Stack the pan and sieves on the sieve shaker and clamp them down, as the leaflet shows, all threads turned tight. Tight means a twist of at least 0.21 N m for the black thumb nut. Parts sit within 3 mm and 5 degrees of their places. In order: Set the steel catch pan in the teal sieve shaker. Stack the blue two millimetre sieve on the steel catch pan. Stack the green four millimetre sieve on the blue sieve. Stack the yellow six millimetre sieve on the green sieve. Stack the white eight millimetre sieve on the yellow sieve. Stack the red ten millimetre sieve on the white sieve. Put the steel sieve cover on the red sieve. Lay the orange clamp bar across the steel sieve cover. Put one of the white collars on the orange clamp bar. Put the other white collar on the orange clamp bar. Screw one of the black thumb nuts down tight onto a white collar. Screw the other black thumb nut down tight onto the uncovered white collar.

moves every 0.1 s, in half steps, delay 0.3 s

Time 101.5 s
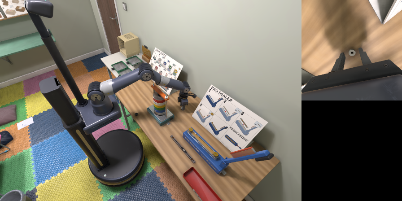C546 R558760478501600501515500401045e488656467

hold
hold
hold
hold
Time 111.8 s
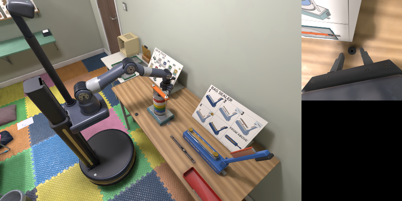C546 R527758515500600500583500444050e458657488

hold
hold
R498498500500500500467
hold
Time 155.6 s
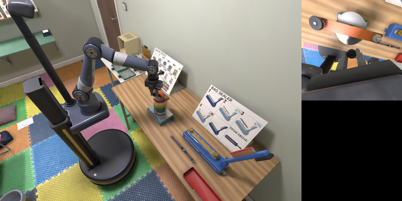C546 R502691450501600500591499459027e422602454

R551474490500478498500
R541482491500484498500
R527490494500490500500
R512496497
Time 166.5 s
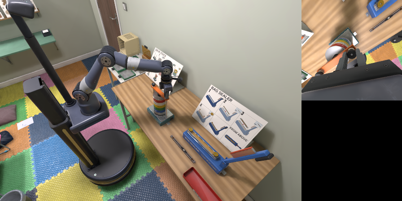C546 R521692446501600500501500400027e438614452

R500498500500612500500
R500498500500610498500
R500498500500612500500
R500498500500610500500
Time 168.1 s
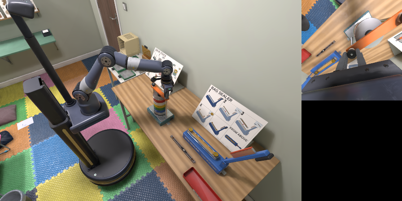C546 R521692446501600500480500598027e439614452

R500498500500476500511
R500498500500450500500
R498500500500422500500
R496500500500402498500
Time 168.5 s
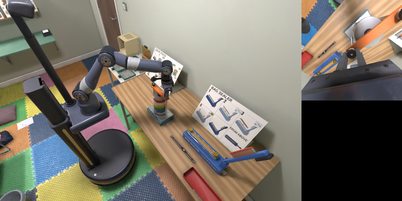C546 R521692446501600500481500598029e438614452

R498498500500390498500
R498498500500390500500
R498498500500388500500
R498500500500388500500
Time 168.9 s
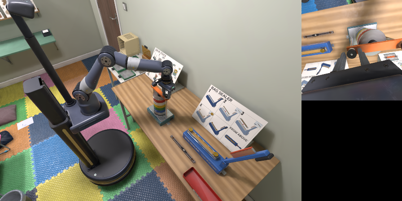C546 R521692447501600500421501561038e438614452

R498498500500390500500
R498498500500390500500
R498498500500390500500
R498500500500388500500
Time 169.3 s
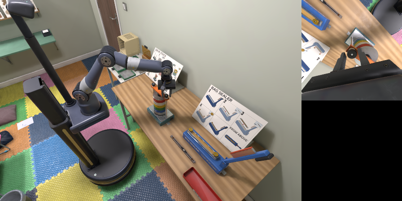C546 R521692447501600500402501482038e438614452

R498500500500388500500
R498498500500390500500
R498498498500390500500
R498498498500390498500
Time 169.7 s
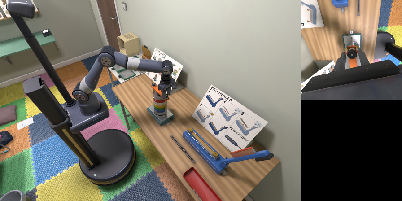C546 R521692447501600500439501421038e439614452

R498500500500388498500
R498498500498388500500
R498498500498390500500
R498498500500390500500
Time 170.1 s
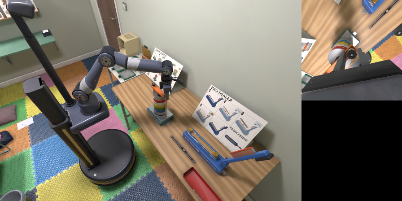C546 R521692446501600501526500404038e438614452

R498498500500388500500
R498500500500388500500
R498500500500388500500
R498498500500388500500
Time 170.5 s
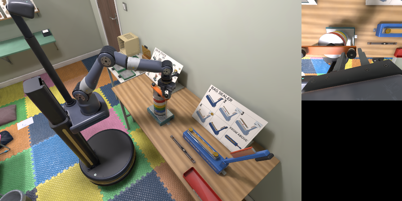C546 R521692446501600500583499445038e438614452

R498498500500392498500
R498498500500392498500
R498498500498390500500
R498498500498392500500
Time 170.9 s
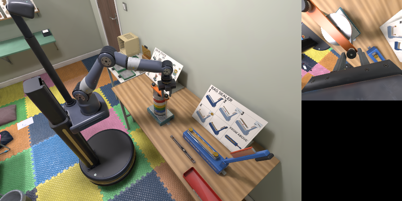C546 R521692447501600501594499535038e438614452

R498500500500410500500
R498498500500440500479
R498498500500490500500
R498498500500536500500
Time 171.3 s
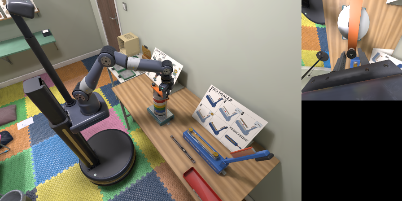C546 R521692447501600500544500590038e438614452

R498500500500576500500
R498500500500600498500
R498500500502610498500
R498500500502612500500
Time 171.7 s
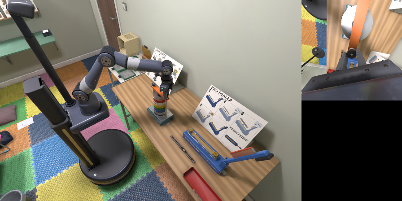C546 R521692446501600500552500585028e438614452

R498500502502612500500
R500500502500610500500
R500500502500610500500
R500500502500612500500
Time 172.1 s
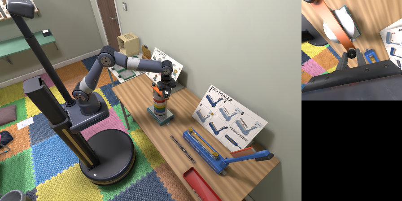C546 R521692446501600500599499510027e438614452

R500500502500612500500
R500500500502612500500
R500500500502610500500
R500500500500606500500
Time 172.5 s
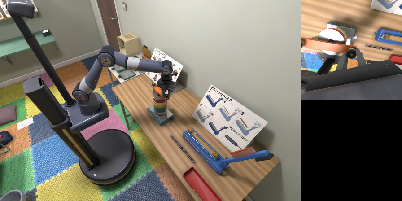C546 R521692446501600500581499442027e438614452

R500500500500582500500
R500500500500554498500
R500500500500540498500
R500500500500536500500
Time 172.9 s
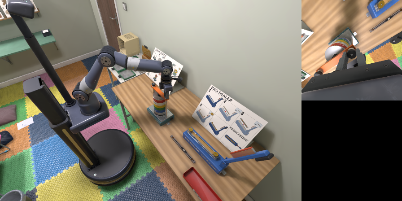C546 R520692446501600500516500401027e438614452

R500500500500536500500
R500500500500542500500
R500500500500566500500
R500500500500594500500
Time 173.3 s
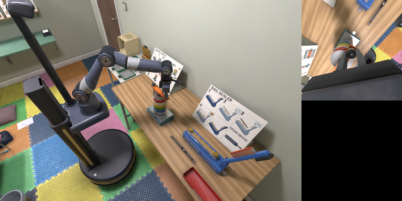C546 R520692446501600500486500401027e438614452

R500500500500606498500
R500500500500610498500
R500500500500612500500
R500500498502610500500
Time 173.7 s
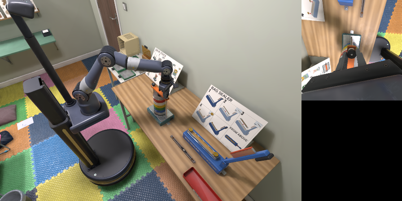C546 R521692447501600500428500431027e438614452

R500500498502610498500
R500500498500610500500
R500500498500614500500
R500500498500612500500
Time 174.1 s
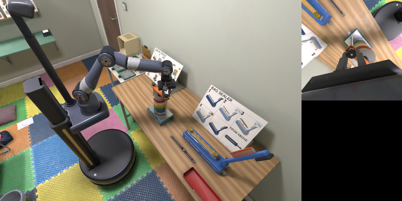C546 R521692447501600501400501506027e438614452

R498500500500610500500
R498500500500606500500
R498500500500590500500
R498500500500562500500
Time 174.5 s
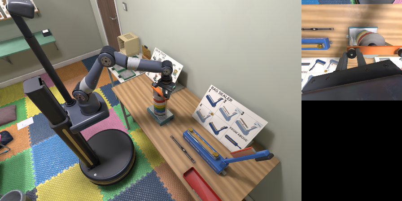C546 R521692447501600500437500578027e439614452

R498500500500534500500
hold
R498500500500502500500
hold
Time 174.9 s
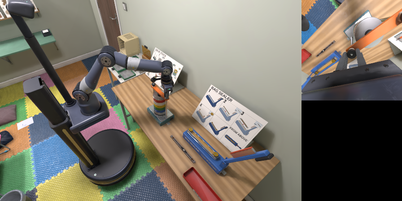C546 R521692446501600500482500598027e438614452

hold
R498500500500476500511
R498500500500450500500
R498500500500422500500
R498498500500400500500
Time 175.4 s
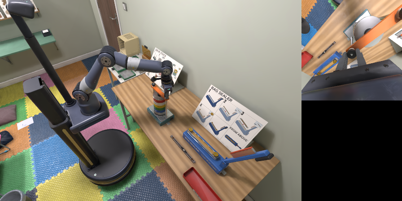C546 R521692446501600500483500599027e438614452

R498496500500390500500
R498498500500390498500
R498498500500392498500
R498498498500390500500
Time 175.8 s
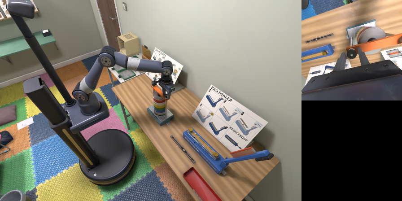C546 R521692447501600500427500568038e439614452

R500498498498388500500
R498500500500388500500
R498498502500390500500
R498498500500390500500
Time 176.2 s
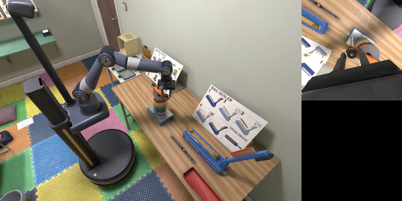C546 R521692447501600500400501504038e438614452

R498498500500390500500
R498500500500388500500
R498500500500390500500
R498498500500388500500
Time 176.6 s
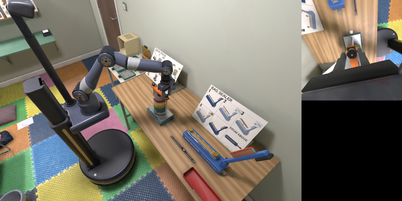C546 R521692447501600500430501429038e438614452

R498498500500390500500
R498498500500388498500
R498498500500390498500
R498498498498390500500
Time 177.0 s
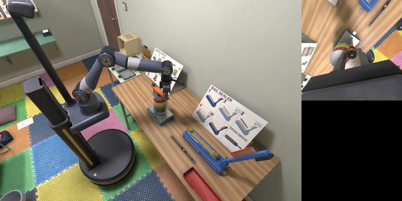C546 R521692447501600500517500401038e439614452

R498500498498388500500
R498500500500390500500
R498498500500390500500
R498498500500392500500
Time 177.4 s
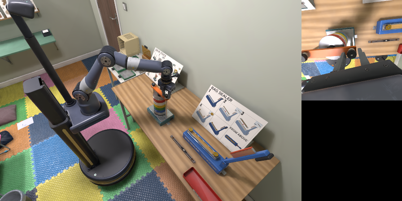C546 R521692446501600500578499437038e438614452

R498498500500390500500
R498498500500390500500
R498498500500390498500
R498500500500392498500
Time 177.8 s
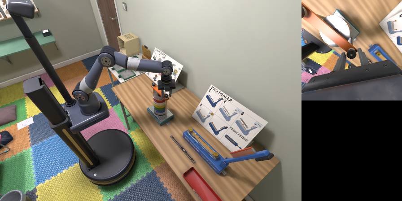C546 R521692446501600500597499525038e439614452

R498498500500412500500
R498498500498440500479
R498498500500490500500
R498500500500536500500
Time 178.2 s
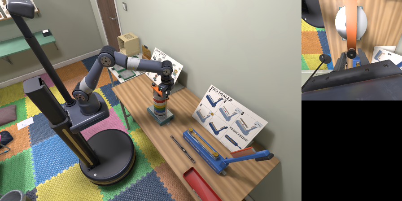C546 R521692446501600501557499582038e438614452

R500500500500574500500
R500500500500600500500
R500500500500612500500
R500500500500614500500
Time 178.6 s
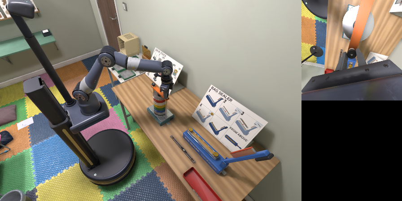C546 R521692446501600500552499585028e439614452

R500500500500612500500
R500500500500612500500
R500500500500612500500
R500500500500610500500
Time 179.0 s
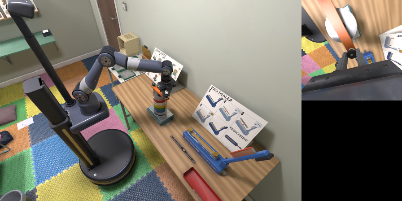C546 R521692446501600500595499531028e438614452

R500500500500612500500
R500500500500612500500
R500500500500612500500
R500500500500612500500
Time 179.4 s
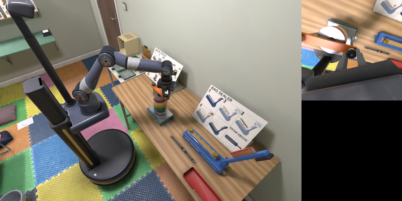C546 R521692446501600500587499451028e438614452

R500500500500612500500
R500500500500610500500
R500500500500610498500
R500500500500612498500
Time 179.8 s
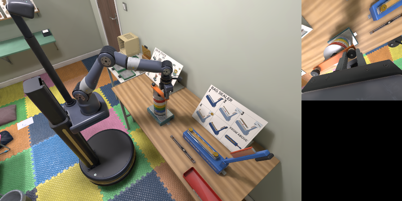C546 R521692446501600500512500401028e439614452

R500500500500612500500
R500500500502610500500
R500500500502612500500
R500500500500610498500
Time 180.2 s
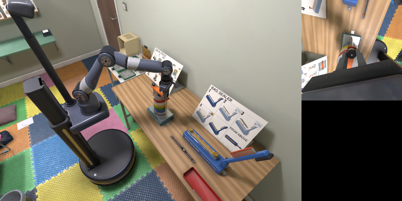C546 R521692446501600500435500424028e439614452

R500500500500610498500
R500500500500610500500
R500500500500608500500
R500500500500610500500
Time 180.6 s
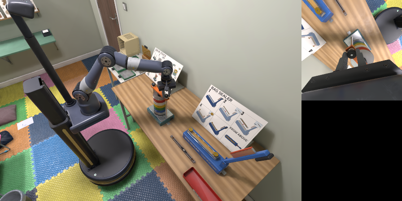C546 R521692446501600500400501497028e439614452

R500500500500612500500
R500500500500610500500
R500500500500588500500
R500500500500562500500
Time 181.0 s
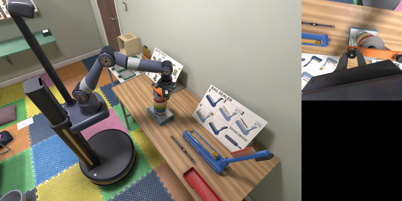C546 R521692446501600500422501563028e439614452

R500500500500534500500
hold
hold
R500500500500476498510
